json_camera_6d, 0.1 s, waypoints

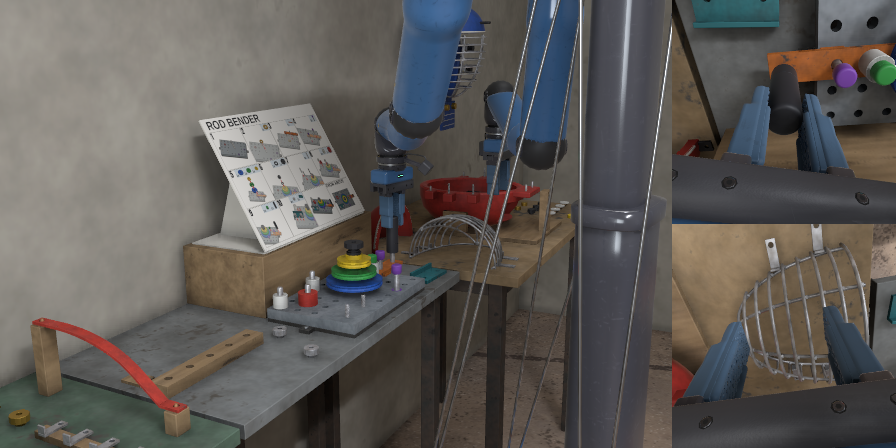R 401 -91 1888, 3 97 23, -50 21 -84, 62. L 129 -7 1753, 2 97 24, -71 18 -68, 26. Base. Camera 546, -2 -97 -23
{"right": {"position": [0.401, -0.091, 1.888], "rotation": [0.863, 0.094, -0.497, -0.505, 0.209, -0.837], "gripper": 0.062}, "left": {"position": [0.129, -0.007, 1.753], "rotation": [0.700, 0.153, -0.697, -0.714, 0.181, -0.677], "gripper": 0.026}, "base": [0.000, 0.000, 0.000]}

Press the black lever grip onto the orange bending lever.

{"right": {"position": [0.401, -0.090, 1.888], "rotation": [0.864, 0.094, -0.495, -0.503, 0.208, -0.839], "gripper": 0.062}, "left": {"position": [0.130, 0.012, 1.757], "rotation": [0.708, 0.152, -0.690, -0.706, 0.180, -0.685], "gripper": 0.000}, "base": [0.000, 0.000, 0.000]}
